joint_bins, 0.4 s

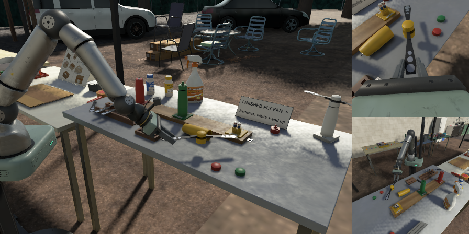R joints -19 34 -27 114 131 22 53, 673 -11 65, 74 6 -67, 8 -100 -1, 29. Torso joints 501. Base. Camera 684 -920 566, 1 91 -41, 100 -1 0

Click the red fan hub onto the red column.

117 138 114 116 136 132 105 43 128 128 128 128
